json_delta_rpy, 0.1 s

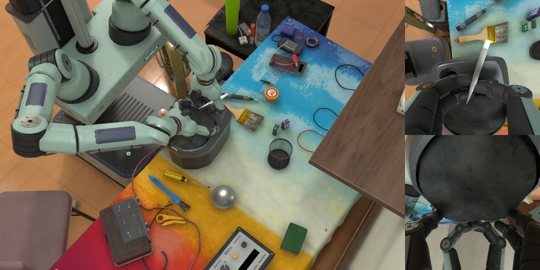R 552 -45 857, 1 70 -72, -100 7 6, 127, tips 0 -75 177, 15 89 175, -15 61 178. L 552 8 849, 0 -1 -100, 100 -5 0, 0, tips 0 11 159, 15 -7 160, -15 -7 160. Camera 1104 -688 2341, -30 35 -89, 82 58 -4

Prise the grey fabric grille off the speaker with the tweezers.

{"right": {"grip": 0.79, "thumb": {"thumb_x": 0.0, "thumb_y": -17.4, "thumb_z": -2.7}}}
